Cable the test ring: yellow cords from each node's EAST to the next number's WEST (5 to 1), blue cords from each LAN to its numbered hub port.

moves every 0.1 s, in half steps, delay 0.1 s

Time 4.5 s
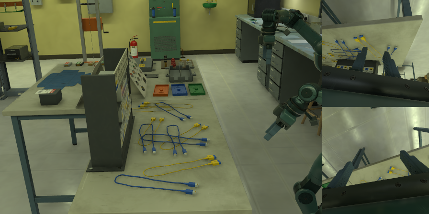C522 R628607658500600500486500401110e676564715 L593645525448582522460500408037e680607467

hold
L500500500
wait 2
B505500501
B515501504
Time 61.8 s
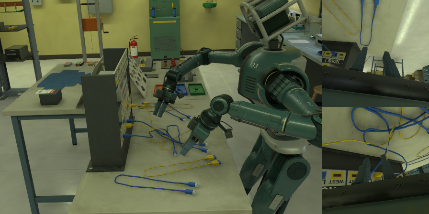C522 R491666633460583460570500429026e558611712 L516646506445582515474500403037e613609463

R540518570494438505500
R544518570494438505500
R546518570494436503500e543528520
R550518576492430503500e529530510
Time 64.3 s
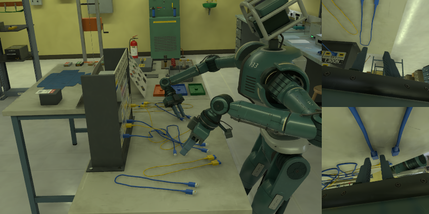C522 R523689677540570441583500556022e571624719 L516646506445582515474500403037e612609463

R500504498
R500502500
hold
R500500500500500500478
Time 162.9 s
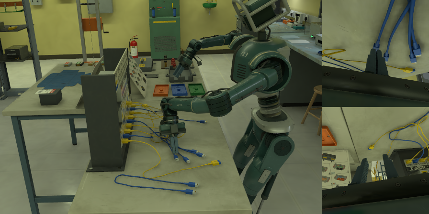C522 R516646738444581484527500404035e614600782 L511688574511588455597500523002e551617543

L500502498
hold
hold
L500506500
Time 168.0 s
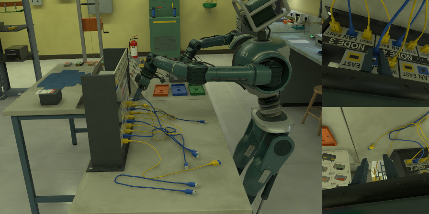C522 R516646738444581484527500404035e614600782 L464647642454589499501499400013e535599582

hold
hold
L494500500500502498500
L488500501
L488502501500502498500
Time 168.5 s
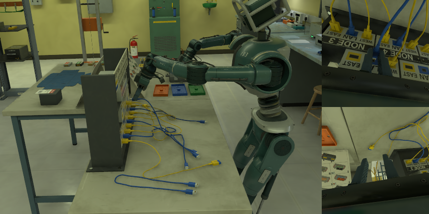C522 R516646738443581484527500404035e614600782 L463647642455589499500499400013e534599583

L490500501
L488500499
L488500501
L484502501
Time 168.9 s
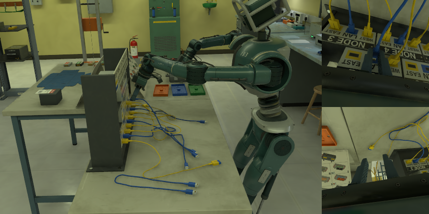C522 R516646738443581484527500404035e614600782 L460647642455589500500500400013e534599585

L478502500
L478504498
L478506498
L476508498
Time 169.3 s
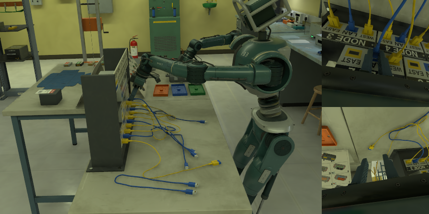C522 R517646738443581484527500404035e614600782 L458647642456590500499499400013e534600588

L478508498
hold
hold
L488506499
L494504498
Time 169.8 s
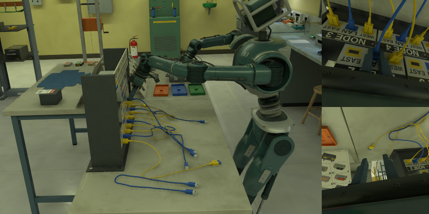C522 R517646738443581484527500404035e614600782 L457647642456590500500499400013e534600589

hold
hold
L494504500
hold
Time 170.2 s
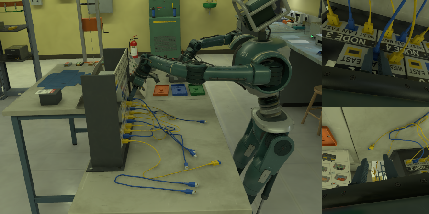C522 R516646738443581484527500404035e614600782 L457647642456590500499499400013e534600588

R496502500
R484502497500508500500 L498502500
R466504495500518502500 L500502500500500502512
R439508489500536506500 L502500500
R415510485501552510500 L502500500500500500500
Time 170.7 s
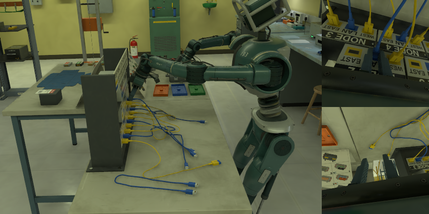C522 R513646737442581488521500402035e610602782 L457647642455589500499499400019e534600588

R391512481503566512500e354540474 L502494498
R381516480503572514500 L508488499e501488492
R389528479505566514500 L524480498e502480478
R411552483505554512500 L544474498e503476466
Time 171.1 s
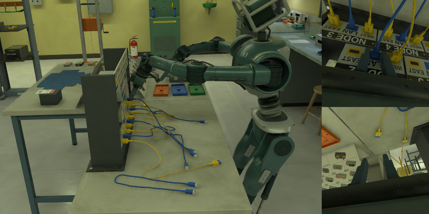C522 R492649733436576516477500403035e582609776 L458646642455589500500499400025e534599587

R435580491505536508500 L569476492
R454600496504520504500 L586478481500502500500
R472608500 L590488455500504502500
R482598501500502500500 L584496431500506502500
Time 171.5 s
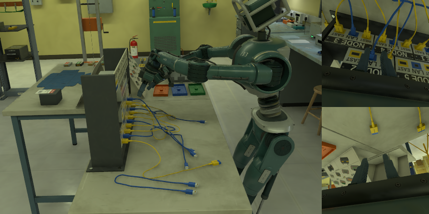C522 R476664730439571536450501414035e563619764 L471641640455589500499499400025e536595576

R490574501500500500500 L570504403500508504500e542502381
R494548502 L559508388502508504500e556504376
R498522500 L556510380502510504500e573508373
L554510378500510506500e586510379
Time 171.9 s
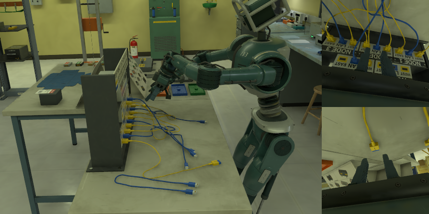C522 R473680730440571536449500414035e561626760 L487641622452588503494500400025e545595552

L554510376500510506500
L554510378500510504500
L554512378500510504500
L552510378500510506500
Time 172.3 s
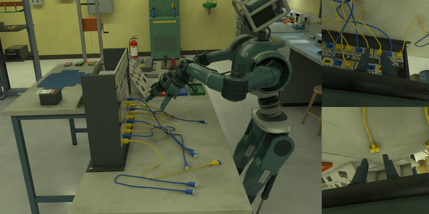C522 R473681730440571536449500414035e562626760 L499643596448585507486500401025e566598528

L554510378502510506500
L554508382502508506500
L549508392500508504500
L540508407500506504500
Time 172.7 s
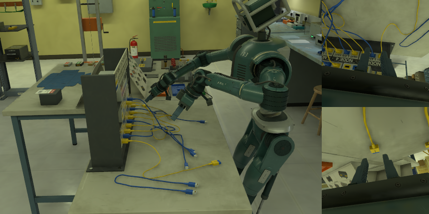C522 R474681730440571536449500414035e562626760 L511645571445583512479500402025e597602514

L528506432500504502500
L518504457500504502500
L508502481
L502500494
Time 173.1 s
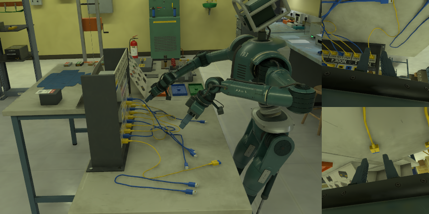C522 R474681730440571536449500414035e562626760 L518646556444582515475500403025e615603512

hold
hold
R494506503500500500496
R487514507
R481524510
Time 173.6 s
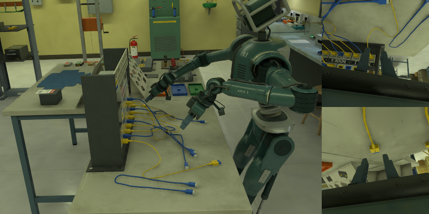C522 R473681731440571536449500414035e561626760 L518646556444581515475500403025e616603512

R479530512500498502500
R481532510
R487528509
R492520505
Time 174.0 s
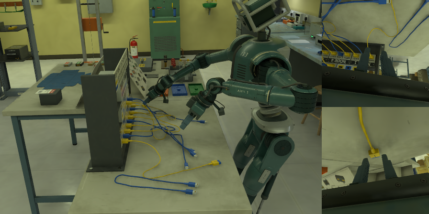C522 R469687733439571536450500414031e560629758 L518646556444582515475500403025e616603512

R496512502
hold
hold
R500500500500500500469
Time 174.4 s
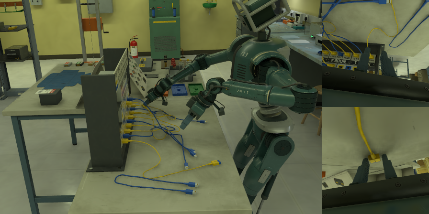C522 R468690733439571536450500414031e560630757 L518646556444581515475500403025e616603512

hold
hold
hold
hold
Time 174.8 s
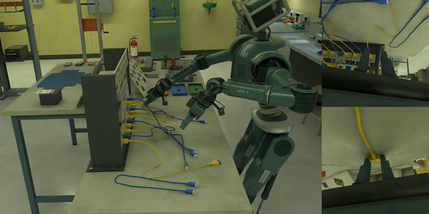C522 R468690733439571536450500414023e560630757 L518646556444581515475500403025e616603512

hold
R500492500
R500482500
R502462502e501480510
R506444500e503468516
R512422499
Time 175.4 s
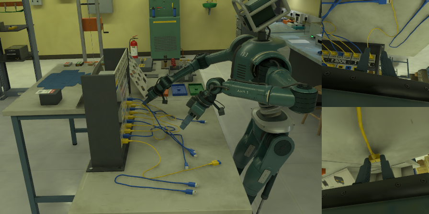C522 R468686734439571536450500414023e560628758 L518646556444581515475500403025e616603512

R518406499
R526390500
R530384498
R531388490
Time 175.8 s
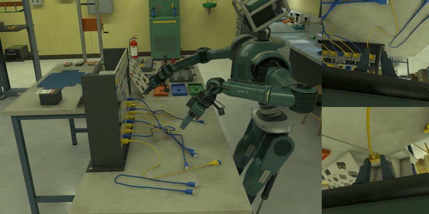C522 R472667734439570535450500414023e563620763 L518646556444582515475500403025e616603512

R528400478500496500500e503460510
R520424455500492500500
R510446429500486498500
R500472400500482498500
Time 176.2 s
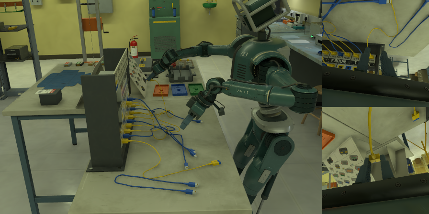C522 R477647731438570534452500413023e564613765 L518646556444582515475500403025e616603512

R496490381500478500500
R494498371500476500500e446500447
R492500371500476500500
R492500371500474500500
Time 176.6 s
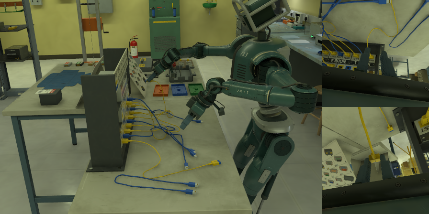C522 R478642705434571524466500406023e554613756 L518646556444582515475500403025e616603512

R493502369500474500500
R495500369498476500500e454498426
R494500371498476500500
R487500385500476500500
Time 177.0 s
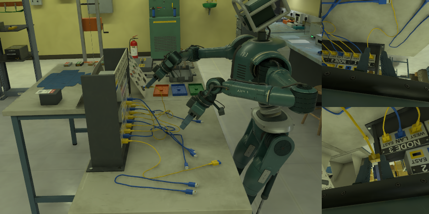C522 R477642677431571512484500401023e543613741 L518646556444582515475500403025e616603512

R480506402500480500500
R468508429500486500500
R460508455500490500500
R453508480e492496473
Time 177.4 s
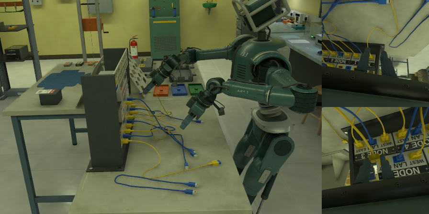C522 R473643656430571502498501400023e537614726 L518646556444582515475500403025e616603512

R454508494e495494484
R464508501
R478504500
R490502499
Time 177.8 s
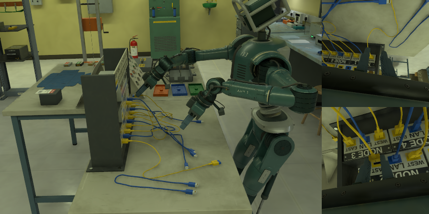C522 R464645654430571500500501400023e536613721 L518646556444582515475500403025e616603512

hold
hold
hold
R494498502498500502500
R488498503
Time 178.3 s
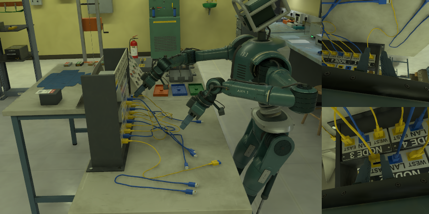C522 R463645653430571500500500400023e536613720 L518646556444581515475500403025e616603512

R486498503
R488500499
R490498499
R488500501
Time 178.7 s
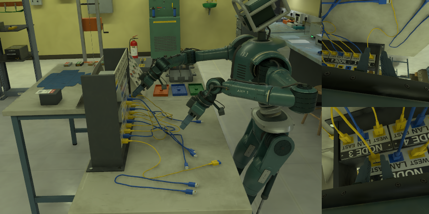C522 R460645654429571499500499400023e535613720 L518646556444581515475500403025e616603512

R484500501
R482500501
R478502502
R476502502
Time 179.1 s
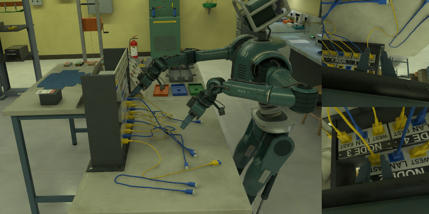C522 R458645653430571499500499400023e535613718 L519646556444581515475500403025e616603512

R474504502
R474504502
hold
R480504502
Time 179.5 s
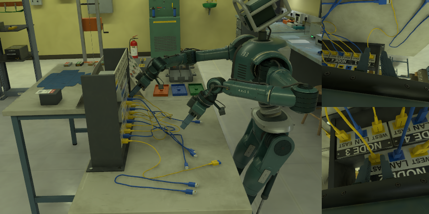C522 R457645653430572499500500400023e535613717 L519646556444581515475500403025e616603512

R488502503
R494500502
R494500502
R494500502
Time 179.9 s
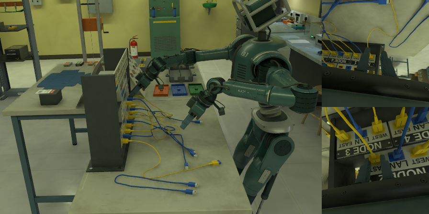C522 R457645653430571499500500400023e535613717 L518646556444581515475500403025e616603512

hold
hold
R498498502 L502504500500508500510
R500498502500500502512 L506510502498520498500
L514516505498536498500
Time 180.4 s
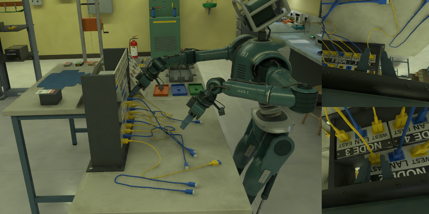C522 R457645653430571499500500400023e535613718 L519646556444581516473500404026e616603512

L519522508498552498500
R504496498 L527528508498566498500
R508490499 L531532511496576496500
R524480500 L533534511494582498500
